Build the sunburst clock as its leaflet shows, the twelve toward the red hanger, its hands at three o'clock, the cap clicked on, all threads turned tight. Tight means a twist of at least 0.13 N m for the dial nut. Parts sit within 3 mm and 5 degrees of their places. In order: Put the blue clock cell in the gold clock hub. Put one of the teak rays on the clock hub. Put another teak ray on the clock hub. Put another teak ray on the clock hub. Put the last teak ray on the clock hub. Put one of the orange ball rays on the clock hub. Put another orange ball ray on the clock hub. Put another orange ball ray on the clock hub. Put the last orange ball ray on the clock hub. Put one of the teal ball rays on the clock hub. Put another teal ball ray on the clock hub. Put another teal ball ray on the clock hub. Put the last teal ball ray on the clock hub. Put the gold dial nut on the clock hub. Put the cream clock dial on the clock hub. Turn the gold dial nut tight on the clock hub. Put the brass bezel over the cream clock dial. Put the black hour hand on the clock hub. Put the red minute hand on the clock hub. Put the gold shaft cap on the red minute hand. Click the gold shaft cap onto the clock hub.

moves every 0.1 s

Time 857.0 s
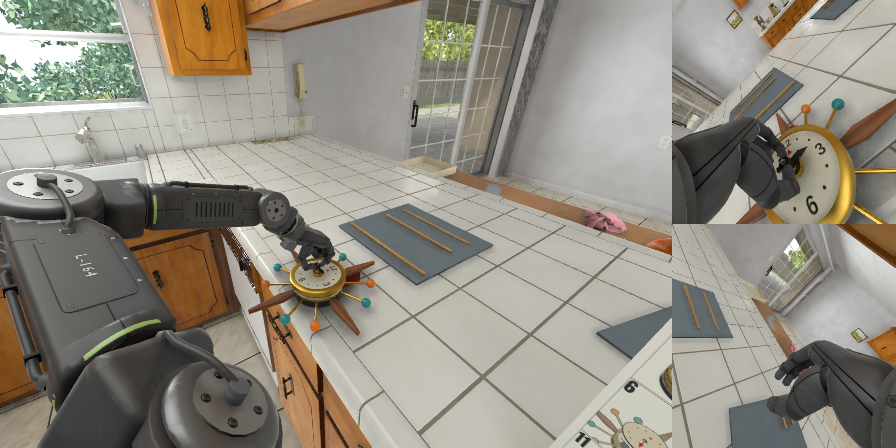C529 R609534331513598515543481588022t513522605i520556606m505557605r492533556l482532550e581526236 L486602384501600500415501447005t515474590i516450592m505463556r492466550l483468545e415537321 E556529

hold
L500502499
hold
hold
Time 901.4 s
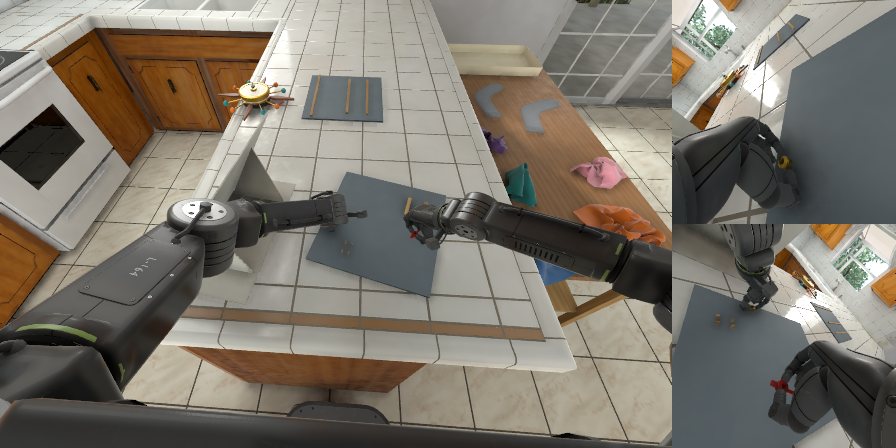C553 R545646351500600500450500587005t515526590i516549591m505537555r492534550l483532545e607577280 L491668376500600500526500404014t514479590i514442592m505463562r492467555l482467550e447587308 E504553

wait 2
Lt500498500i500503500
Lt500496500i500505500
hold
Lt500496500i500505500
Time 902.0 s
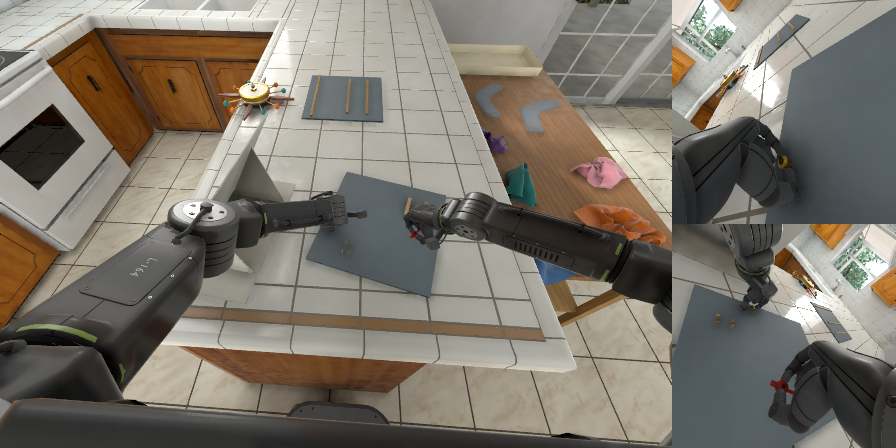C553 R545646351500600500450500587005t515526590i516549591m505537555r492534550l483532545e607577280 L491668376500600501526501404010t514476590i515445591m505463562r492467555l482467550e448587308 E504553

Li500504500
Li500504501
Lt500498500i500504501
Lt500497500i500504500
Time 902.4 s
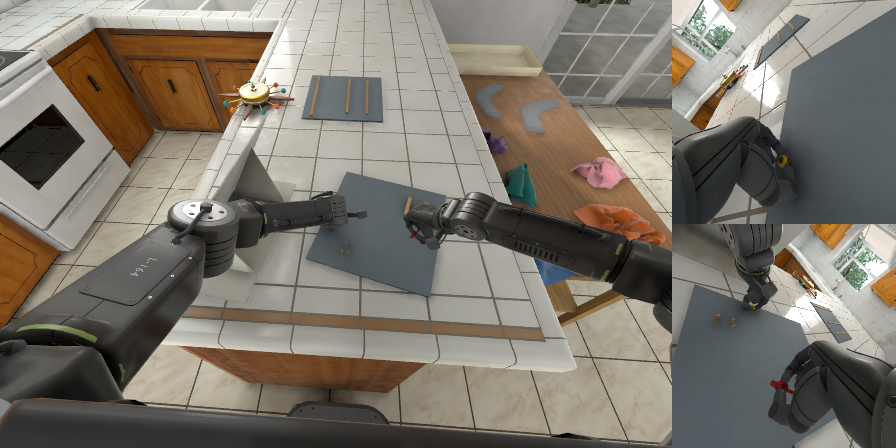C553 R545646351500600500450500587005t515526590i516549591m505537555r492534550l483532545e607577281 L491668376500600501526501404005t514474590i515449592m505463562r492467555l482467550e447587308 E504553

Li500505500
Lt500502500i500501500
Lt501499499i501503499m500500499l500500499
Lt501496497i501505497m500500497r500500498l500500498
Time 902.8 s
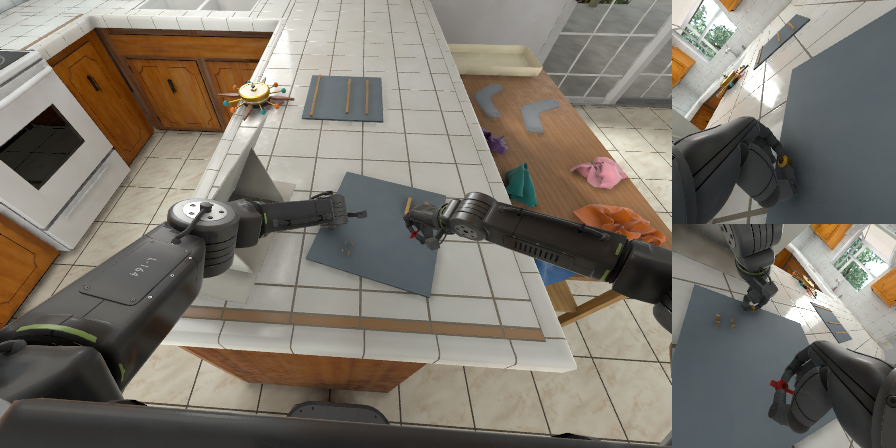C553 R545646351500600500450500587005t515526590i516549591m505537555r492534550l483532545e607577280 L491668376500600500526500404005t514474591i515450592m505463562r492467555l482467550e448587308 E504553

Lt501493496i501507496l501500498
Li501506497m500500497r500500497l501500498
Lt501493498i501506498m500500497l501500498
Lr500500498
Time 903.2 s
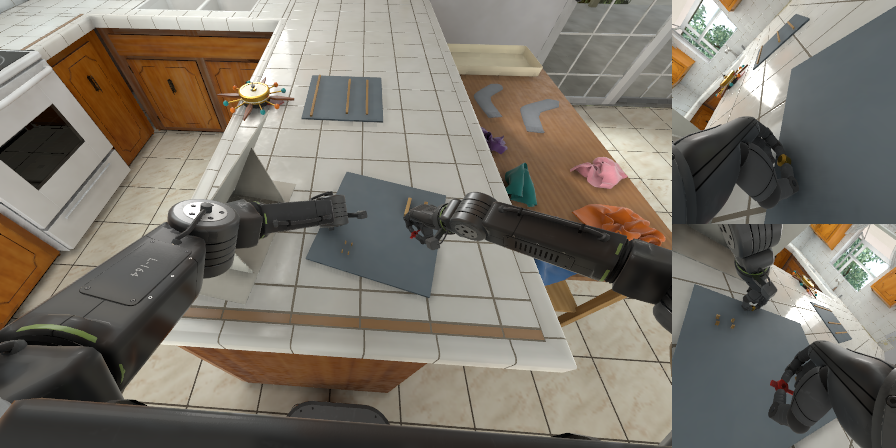C553 R545646351500600500450500587005t515526590i516549591m505537555r492534550l483532545e607577280 L491668376500600500526500404002t515472589i515451591m505463558r492467553l483467548e447587308 E504553

Lm500500497r500500498l500500498
Li501507497r500500498l500500498
hold
Lm500500498r500500498l501501500
hold
Li501506498m500500499
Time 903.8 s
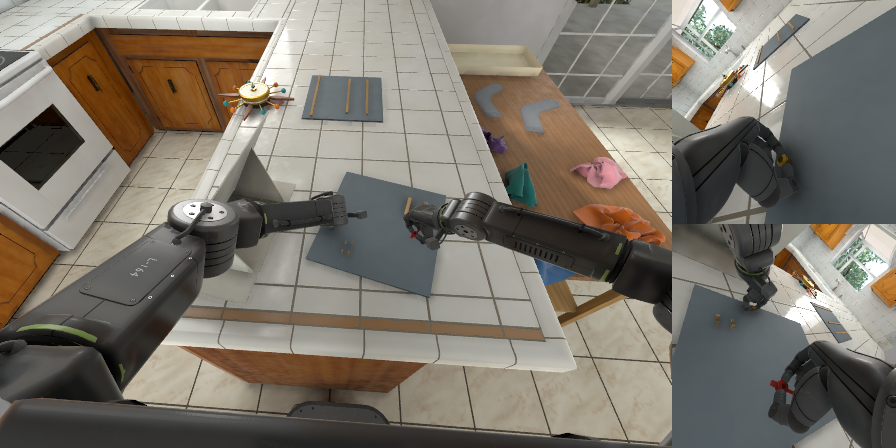C553 R545646351500600500450500587005t515526590i516549591m505537555r492534550l483532545e607577281 L491668376500600500526500404002t515472590i515451591m505463554r492467550l483468546e447587308 E504553

hold
hold
hold
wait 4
L499490499
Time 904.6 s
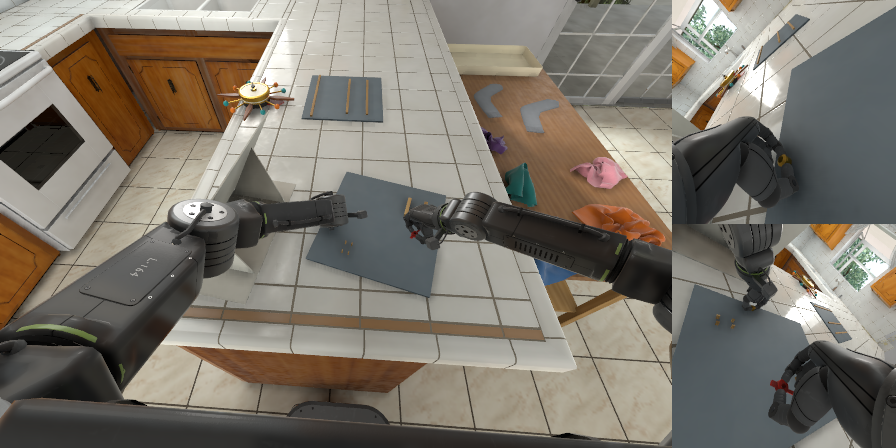C553 R545646352500600500450500587005t515526590i516549591m505537555r492534550l483532545e607577281 L491668376500600500526500404002t515472590i515451591m505463554r492467549l483468546e447587308 E504553

L499480499
L499471499e487482508
L499469499e488481509
L498477498
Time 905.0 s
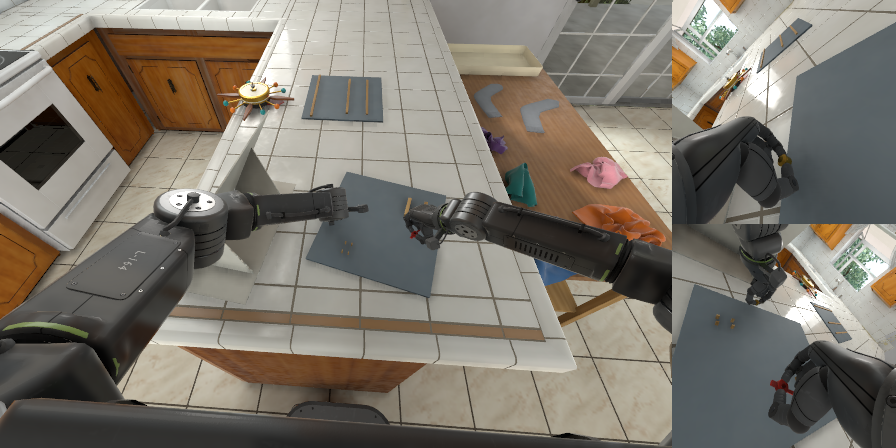C553 R545646351500600500450500587005t515526590i516549591m505537555r492534550l483532545e607577280 L491661376500600501526501404002t515472590i515451592m505463554r492467549l483468546e443583310 E504553

hold
hold
L499498499
hold
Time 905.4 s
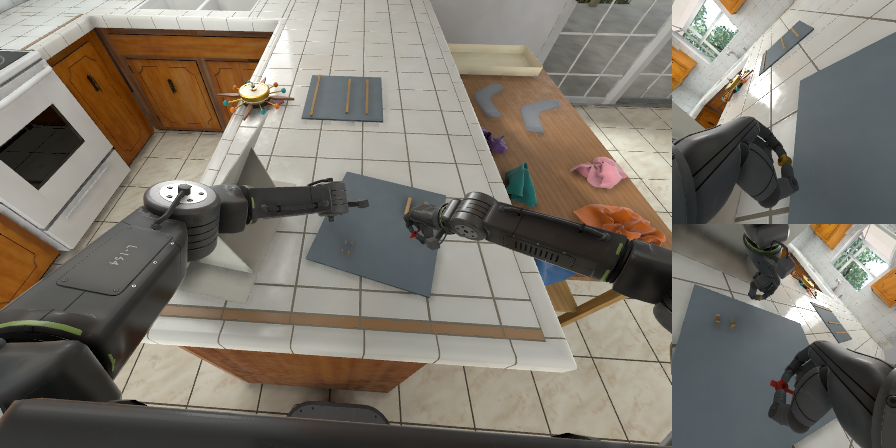C553 R545646351500600500450500587005t515526590i516549591m505537555r492534550l483532545e607577280 L491658376500600500526500404002t515472590i515451592m505463554r492467549l483468546e442581311 E504553

hold
hold
R505485498 L494486503
R512470498 L488471507
R521450498 L482451513
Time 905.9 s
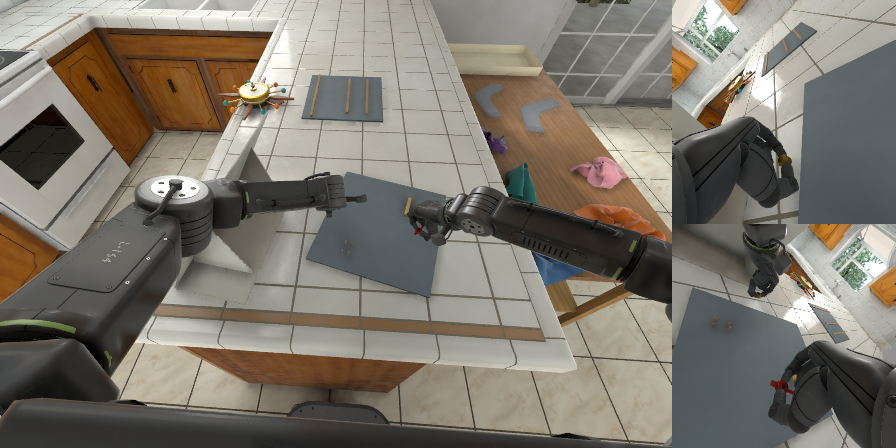C553 R548641351500600500451499587005t515526590i516549591m505537555r492534550l483532545e608575279 L489652377500600500526500404002t515472590i515451592m505463554r492467549l483468546e440579311 E504553

R526437497 L477437517e474465508
R530428496 L474428519e474460508
R531424496 L473425520e476459506
R532423496 L473424520e478461503
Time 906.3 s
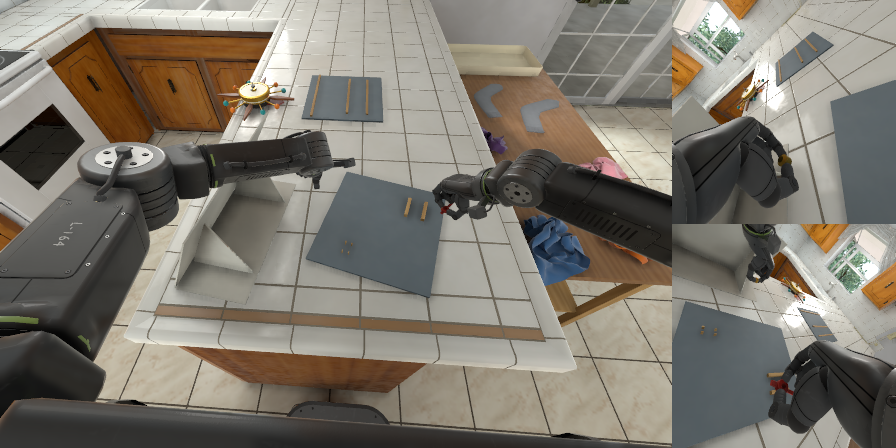C553 R558618351500600501451499587005t515526590i516549591m505537555r492534550l483532545e615565274 L481630384500600501526501404002t515472590i515451592m505463554r492467549l483468546e431567314 E504553

R532423496 L473424520e481462501
R532423496 L473424520e486464501
R531426496 L473424520e489464500
R526435497 L473425520
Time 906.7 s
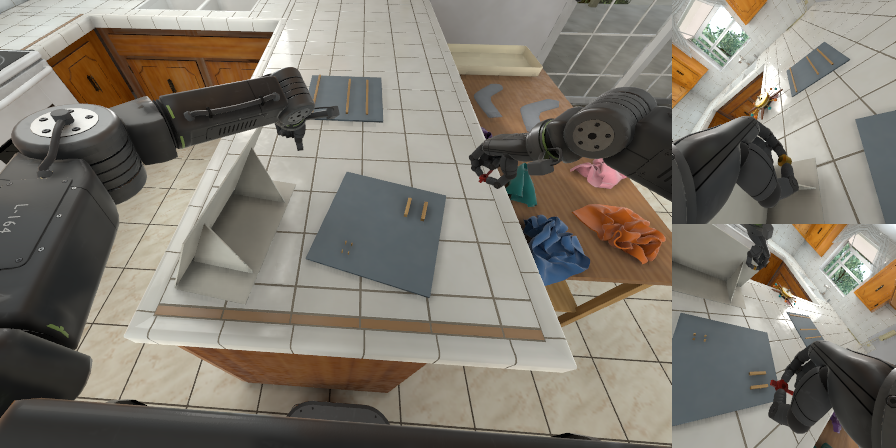C553 R568594350500600501451499587005t515526590i516549591m505537555r492534550l483532545e620555267 L472605391500600500526500404002t515472590i515451592m505463554r492467549l483468546e425554314 E504553

R520449497 L473427520
R513468498 L477437517
R506483498 L481451513
L488470507
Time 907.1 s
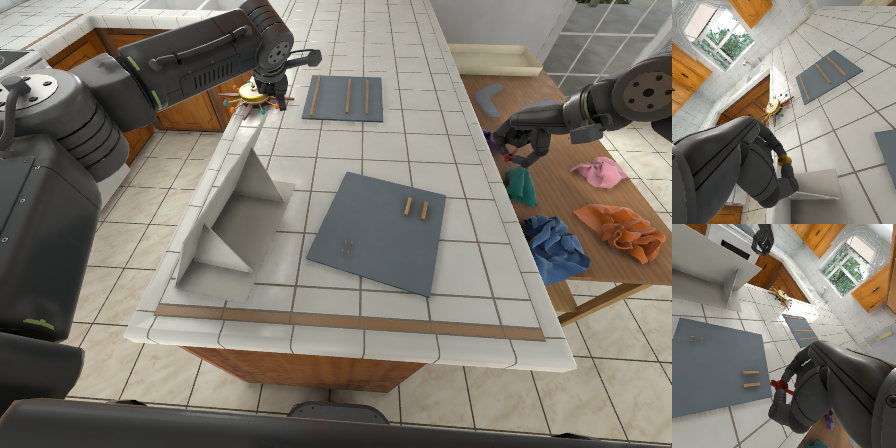C553 R573584350500600500450500587005t515526590i516549591m505537555r492534550l483532545e621552266 L465586397500600500526500403002t515472590i515451592m505463554r492467549l483468546e424545313 E504553

L494484503
L497494500
hold
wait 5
L499500498
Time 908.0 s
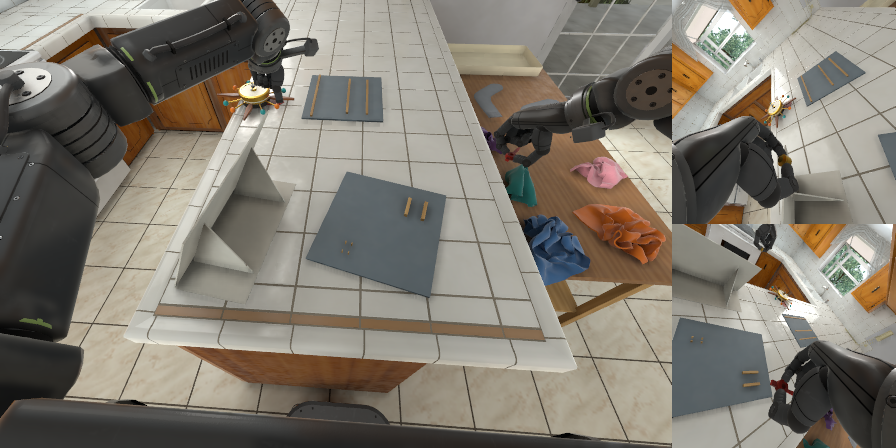C553 R573583350500600500450500587005t515526590i516549591m505537555r492534550l483532545e621552266 L464584397500600500526500404002t515472590i515451592m505463554r492467549l483468546e424544313 E504553

hold
hold
B500502500
B499507500
B498514500
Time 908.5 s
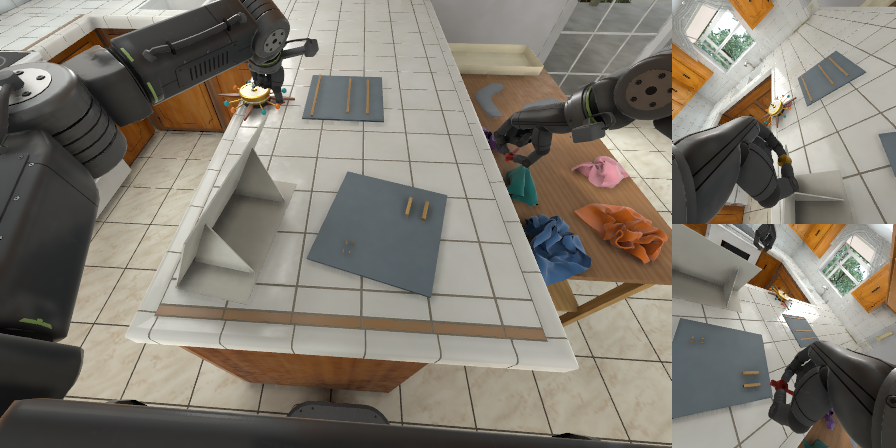C553 R572584350499600500450500587005t515526590i516549591m505537555r492534550l483532545e620552265 L464584397500600500526500404002t515472590i515451592m505463554r492467549l483468546e423544313 E504553

B497523499
B496530499
B496537499
B495544500
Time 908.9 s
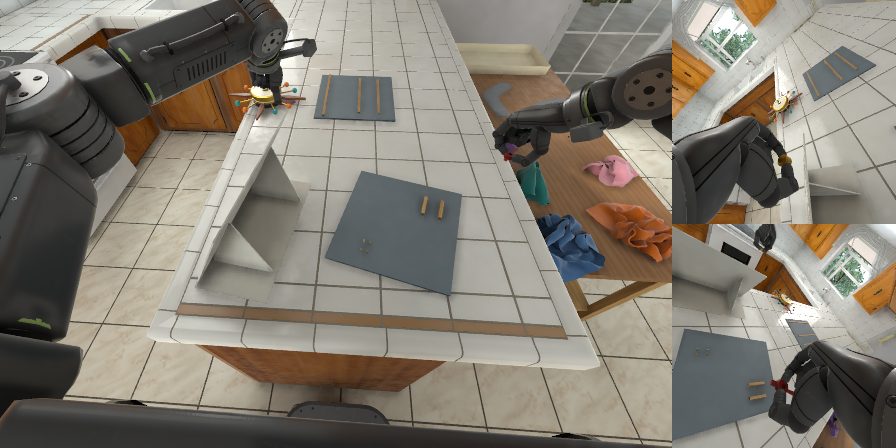C553 R572583350500600500450500587005t515526590i516549591m505537555r492534550l483532545e622552266 L463584397500600500526500404002t515472590i515451592m505463554r492467549l483468546e425544313 E504553

B494550499
B493555499
B493559499
B492563499
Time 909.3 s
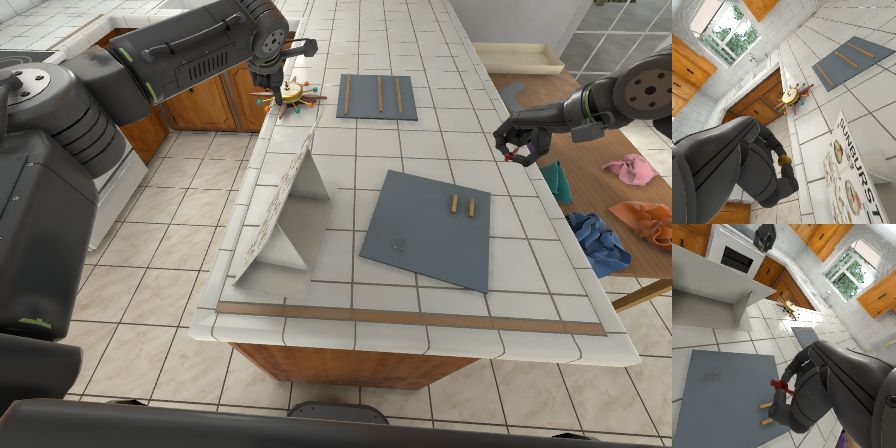C553 R572583350500600500450500587005t515526590i516549591m505537555r492534550l483532545e624552266 L464584397500600500526500404002t515472590i515451592m505463554r492467549l483468546e426544313 E504553

B492566498
B492568498
B492569499
B492569499
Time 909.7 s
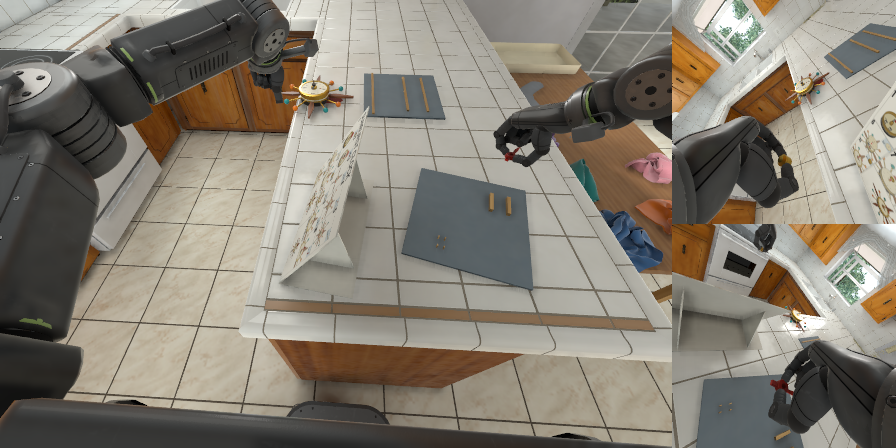C553 R573583350500600500450500587005t515526590i516549591m505537555r492534550l483532545e625552266 L464584397500600500526500404002t515472590i515451592m505463554r492467549l483468546e428544313 E504553

B492568499
B492566498
B492564498
L500499498 B492561499
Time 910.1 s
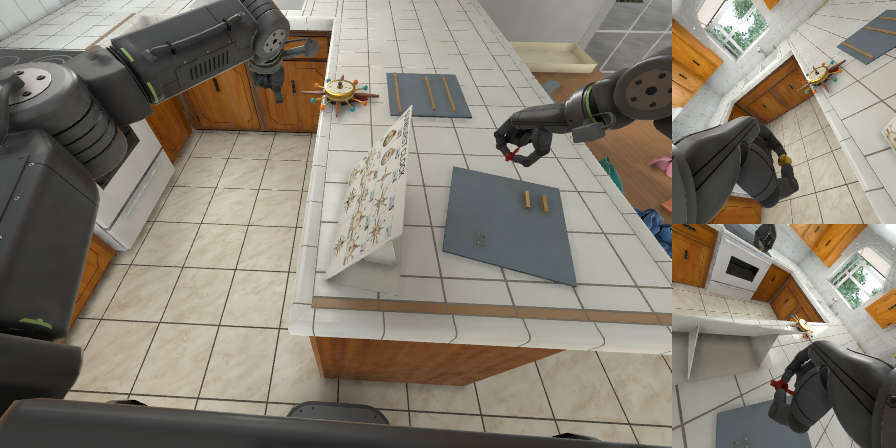C553 R573583350500600500450500587005t515526590i516549591m505537555r492534550l483532545e625552266 L464584397500600500526500404002t515472590i515451592m505463554r492467549l483468546e428544313 E504553

B493557499
B494552499
B495546499
B495539499
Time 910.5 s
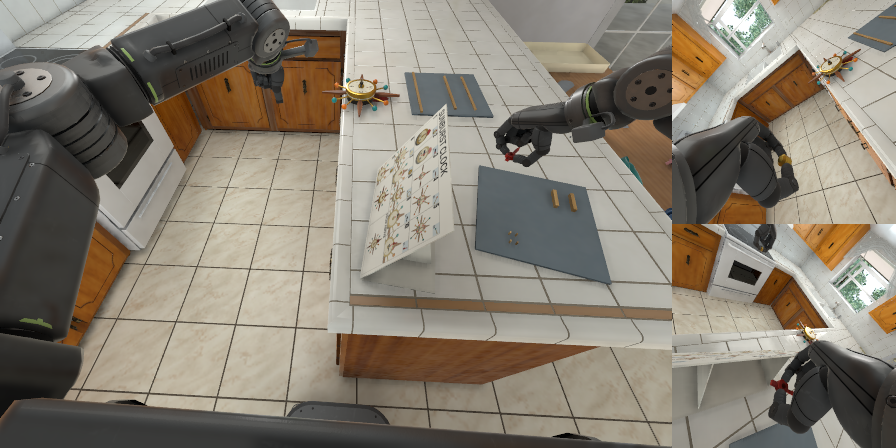C553 R573583350500600500451500587005t515526590i516549591m505537555r492534550l483532545e624552266 L464584397500600500526500404002t515472590i515451592m505463554r492467549l483468546e427544313 E504553

B496533499
B497526500
B498518500
B498510500
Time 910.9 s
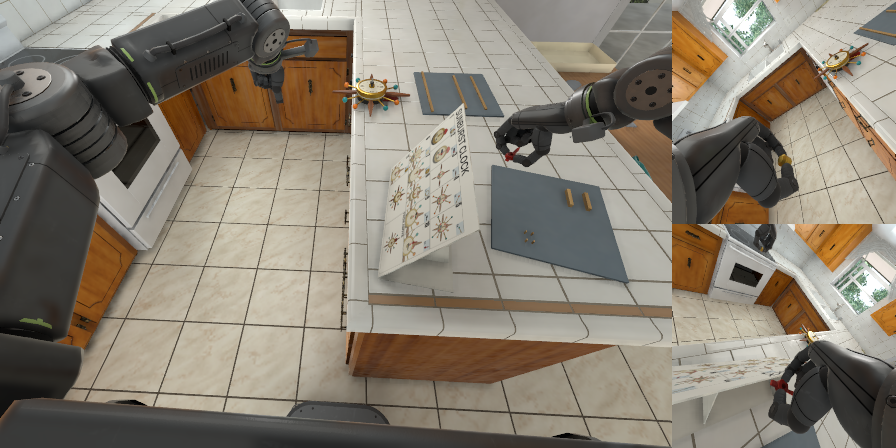C553 R573583350500600500450500587005t515526590i516549591m505537555r492534550l483532545e622552266 L465584397500600500526500404002t515472590i515451592m505463554r492467549l483468546e425544313 E504553

B499505499
B501508495
B503516488
B505526481
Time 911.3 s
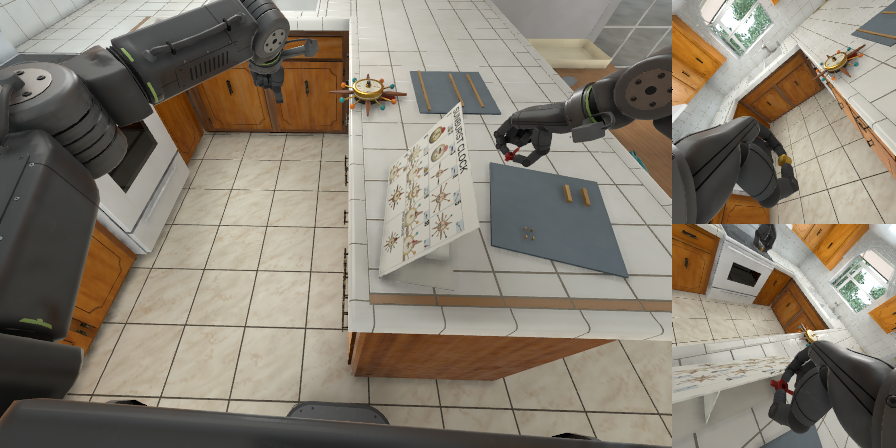C553 R572584350499600500450499587005t515526590i516549591m505537555r492534550l483532545e619552266 L464583397499600500526500404002t515472590i515451592m505463554r492467549l483468546e422544314 E504553

B507536475
B509545469
B510552464
B511557460
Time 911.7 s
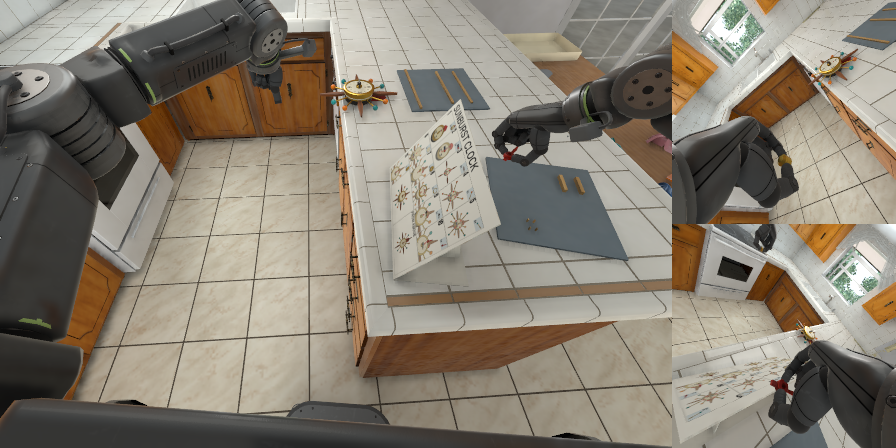C553 R572583350500600500450500587005t515526590i516549591m505537555r492534550l483532545e623552268 L464584398500600500526500404002t515472590i515451592m505463554r492467549l483468546e425544312 E504553

B512561457
B513563455
B514565454
B514565455
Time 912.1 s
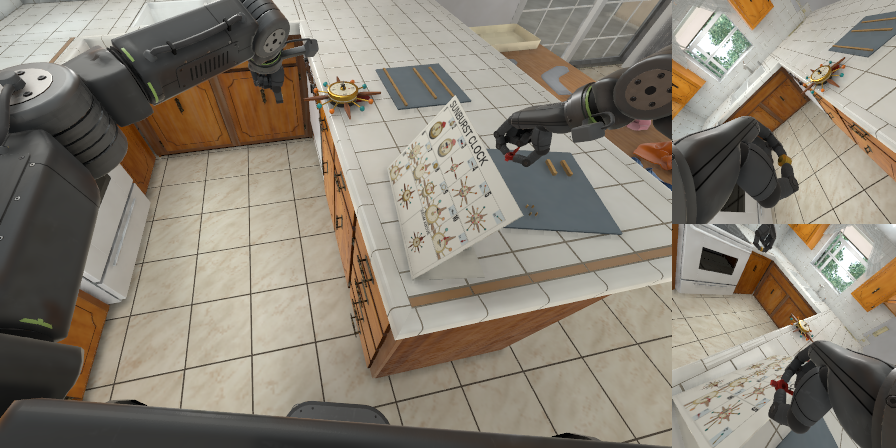C553 R573583350500600500451500587005t515526590i516549591m505537555r492534550l483532545e623552268 L464584398500600500526500404002t515472590i515451592m505463554r492467549l483468546e426544312 E504553

B513563456
B512558459
B511553462
B509547467
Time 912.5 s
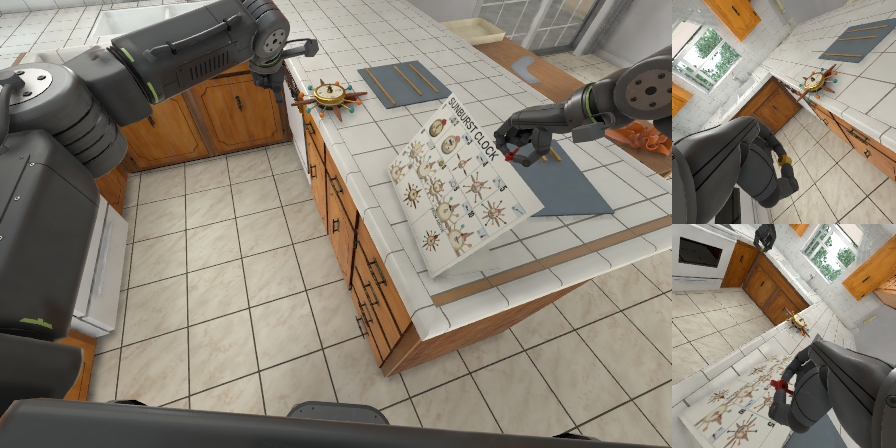C553 R573583350500600500451500587005t515526590i516549591m505537555r492534550l483532545e624552267 L465584397500600500526500404002t515472590i515451592m505463554r492467549l483468546e427544312 E504553

B507540472
R502500498 B505531478
B504521485
B502511492
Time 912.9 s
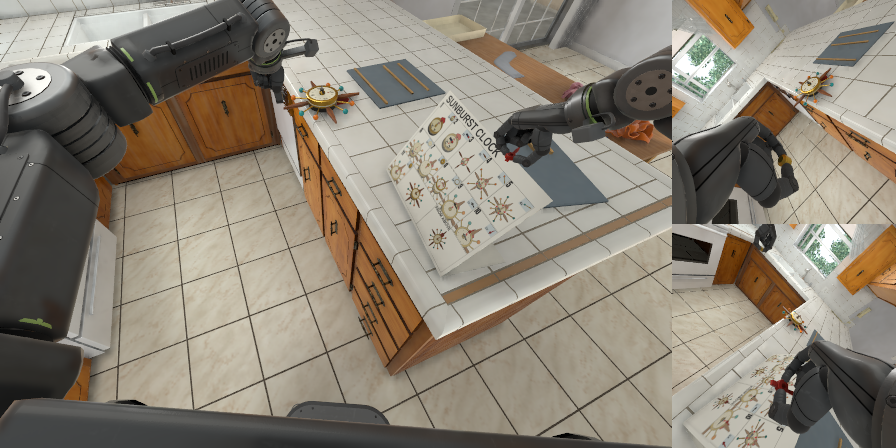C553 R573583350500600500450500587005t515526590i516549591m505537555r492534550l483532545e623552266 L465584397500600500526500404002t515472590i515451592m505463554r492467549l483468546e426544313 E504553

B502504498
B504503499
B509506498
B515510496
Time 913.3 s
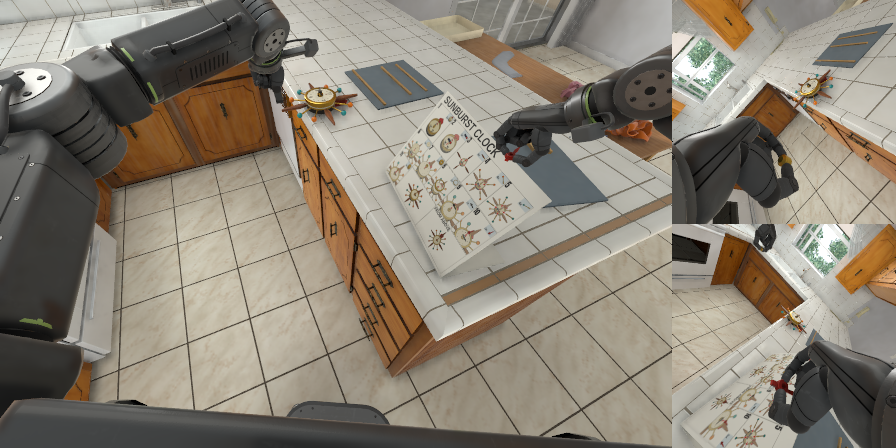C553 R572583351499600500451499587005t515526590i516549591m505537555r492534550l483532545e620552266 L464583398500600501526501404002t515472590i515451592m505463554r492467549l483468546e423544314 E504553

B520514494
B524517493
B528520492
B533523491
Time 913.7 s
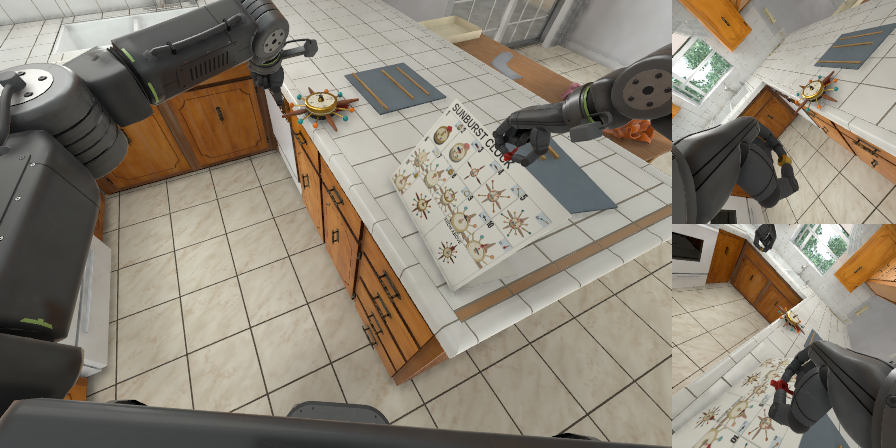C553 R573583350500600500450500587005t515526590i516549591m505537555r492534550l483532545e622552265 L464584398500600500526500404002t515472590i515451592m505463554r492467549l483468546e425544311 E504553

B537525489
B540527488
B543530488
B547533487
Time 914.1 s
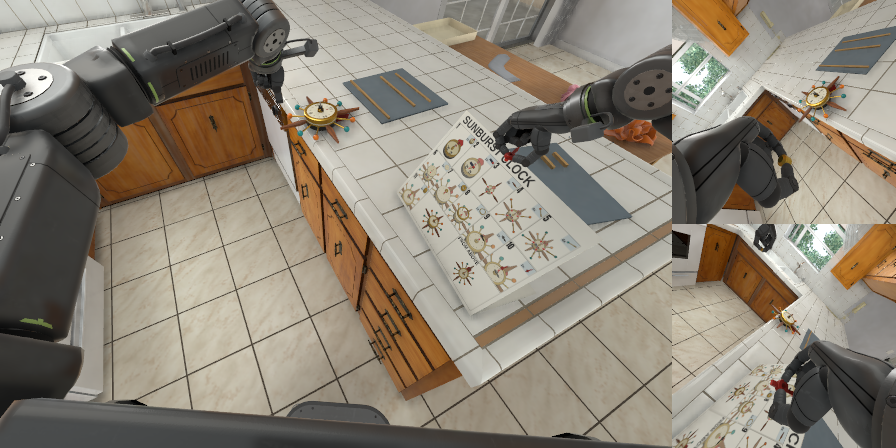C553 R572584351500600500450500587005t515526590i516549591m505537555r492534550l483532545e622552264 L464584398500600500526500404002t515472590i515451592m505463554r492467549l483468546e425544311 E504553

B549534486
B551535485
B553536485
B554537485
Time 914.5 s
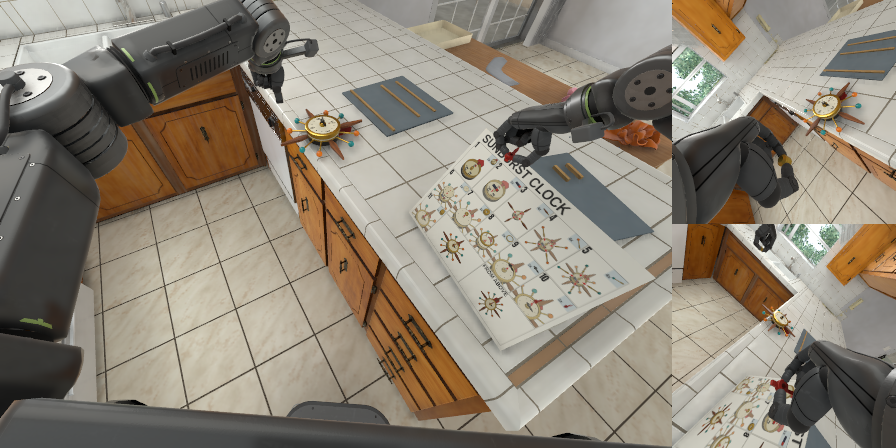C553 R573583350500600500450500587005t515526590i516549591m505537555r492534550l483532545e623552264 L464584397500600500526500404002t515472590i515451592m505463554r492467549l483468546e426544310 E504553

B554537484
B555537484
B555537484
B554537485
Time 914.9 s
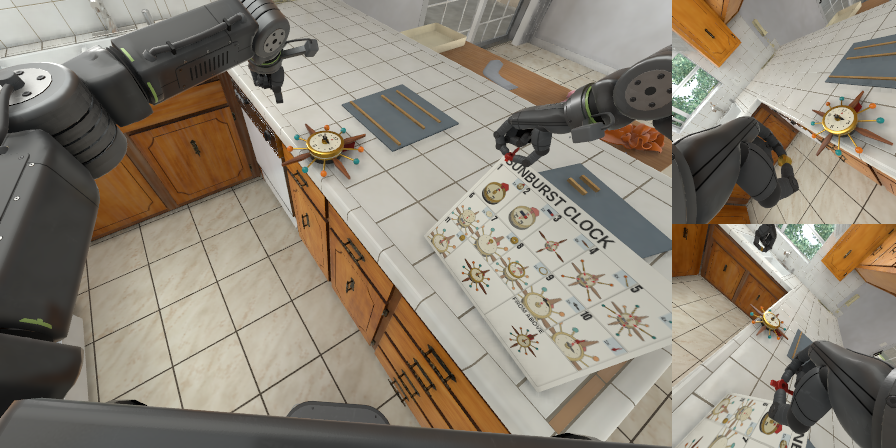C553 R573583350500600500450500587005t515526590i516549591m505537555r492534550l483532545e623552263 L464584397500600500526500404002t515472590i515451592m505463554r492467549l483468546e425544310 E504553

B552536485
B551535486
B549534486
B546532487
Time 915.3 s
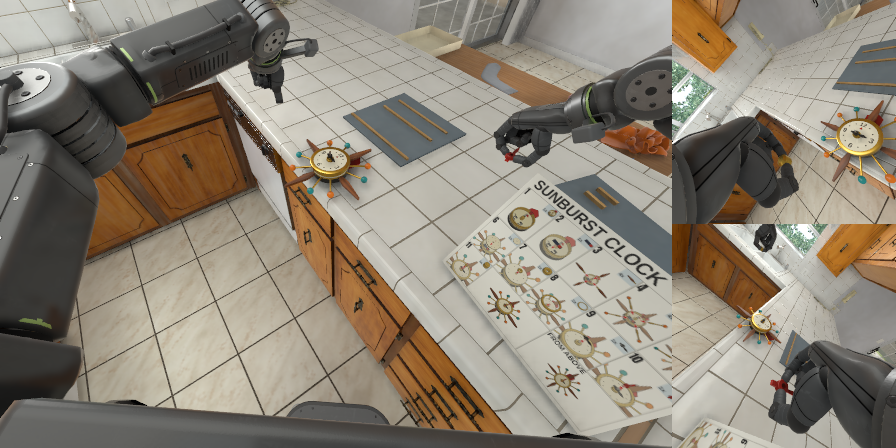C554 R573583350500600500450500587005t515526590i516549591m505537555r492534550l483532545e623552263 L464584397500600500526500404002t515472590i515451592m505463554r492467549l483468546e425544310 E504553

B543529488
B540527489
B536525489
B532522490
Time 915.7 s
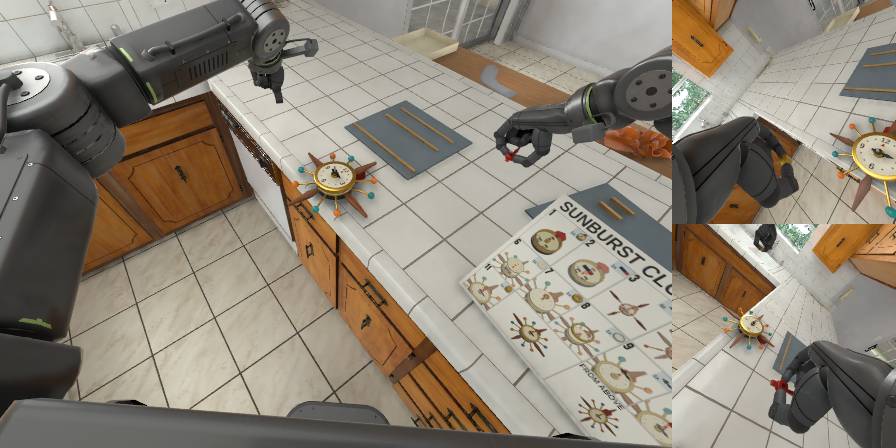C554 R573583350500600500450500587005t515526590i516549591m505537555r492534550l483532545e621552265 L464584397500600500526500404002t515472590i515451592m505463554r492467549l483468546e424544312 E504553

B527519492
B523516494
B518513495
B514510496
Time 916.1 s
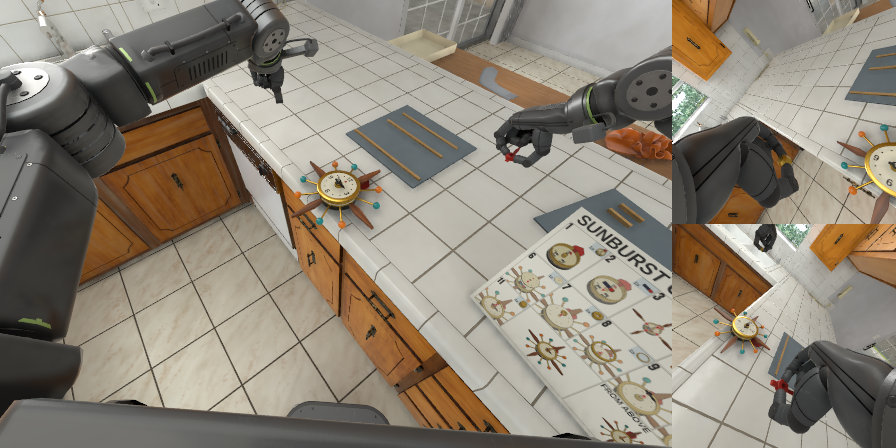C554 R573583350500600500450500587005t515526590i516549591m505537555r492534550l483532545e622552264 L464584397500600500526500404002t515472590i515451592m505463554r492467549l483468546e424544311 E504553

B509506497
B504503499
B506505498
B516511495
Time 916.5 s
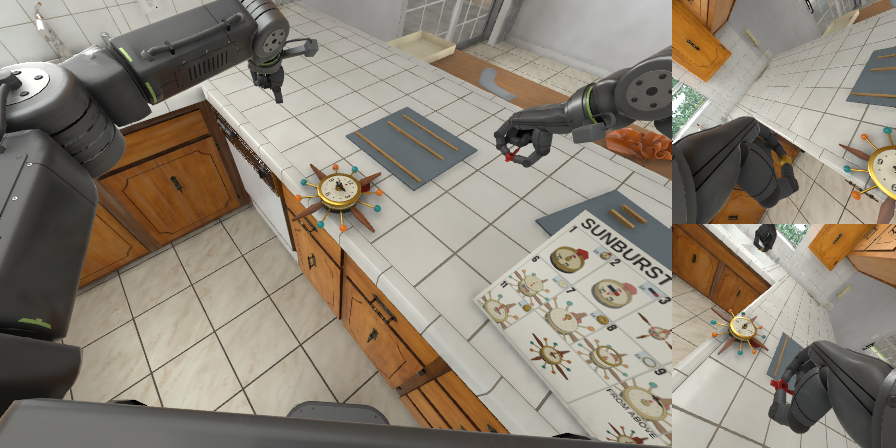C553 R573583350500600501450499587005t515526590i516549591m505537555r492534550l483532545e621552266 L464583397500600501526501404002t515472590i515451592m505463554r492467549l483468546e423544313 E504553

B527519492
B536525490
B540528489
B540527489
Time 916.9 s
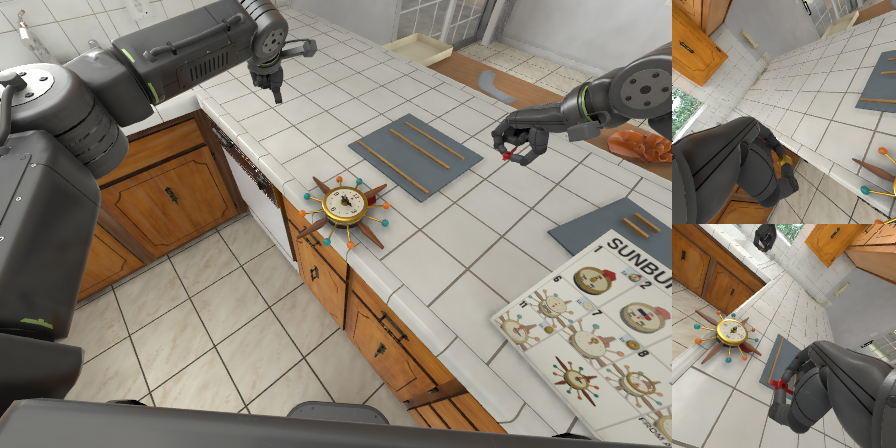C554 R572584351500600500450500587005t515526590i516549591m505537555r492534550l483532545e622552264 L464585398500600500526500404002t515472590i515451592m505463554r492467549l483468546e426544310 E504553

B535524490
B526518492
B514510496
hold
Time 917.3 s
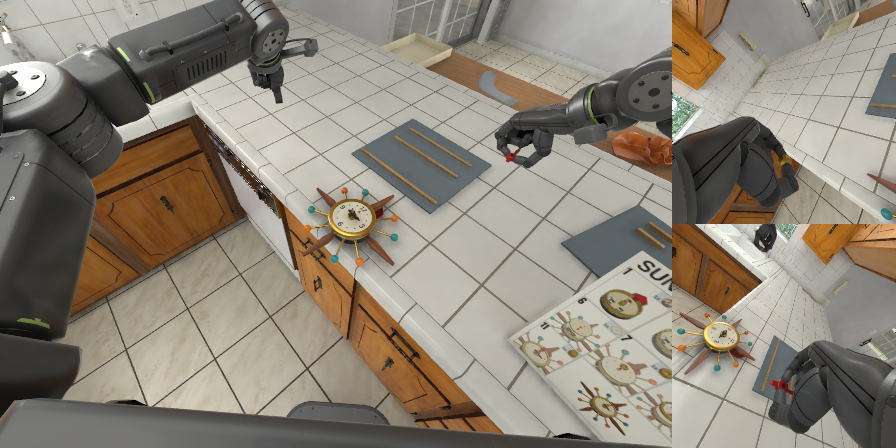C554 R573583349500600500450500587005t515526590i516549591m505537555r492534550l483532545e622551263 L464584396500600500526500404002t515472590i515451592m505463554r492467549l483468546e424544311 E504553

hold
hold
hold
hold
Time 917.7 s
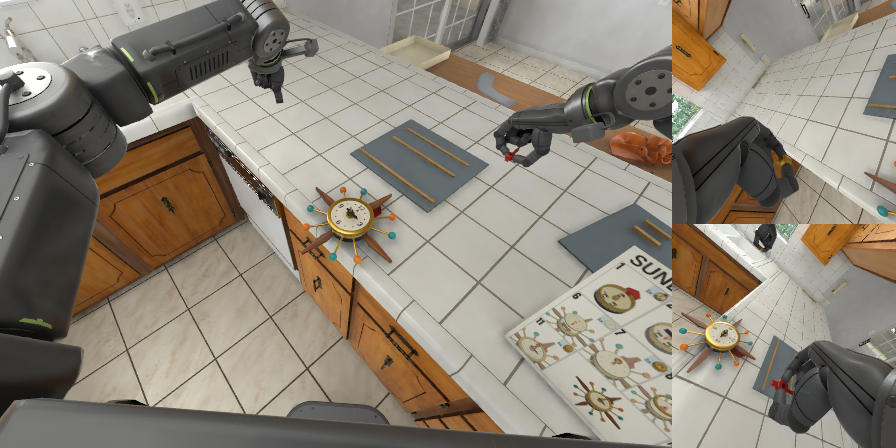C553 R573583350500600500451500587005t515526590i516549591m505537555r492534550l483532545e620552266 L464583398500600500526500404002t515472590i515451592m505463554r492467549l483468546e423544314 E504553

hold
hold
hold
hold
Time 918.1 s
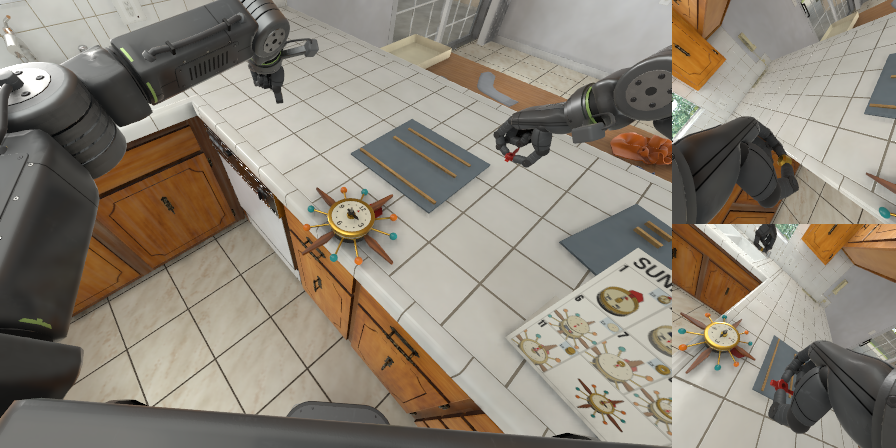C553 R573583350500600500450500587005t515526590i516549591m505537555r492534550l483532545e621552265 L464584397500600500526500404002t515472590i515451592m505463554r492467549l483468546e424544313 E504553

hold
hold
hold
hold
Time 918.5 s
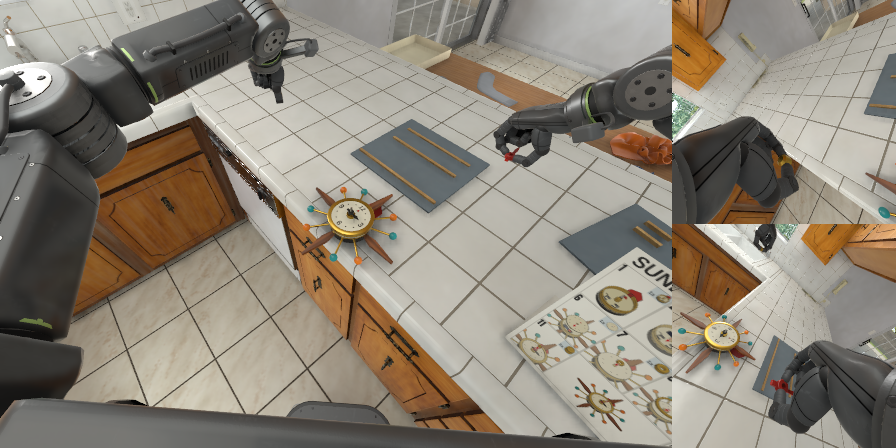C553 R573583350500600500450500587005t515526590i516549591m505537555r492534550l483532545e621552266 L464584397500600500526500404002t515472590i515451592m505463554r492467549l483468546e424544313 E504553

R487509503
R475519507500501500500
R459533513500502500500
R449543518
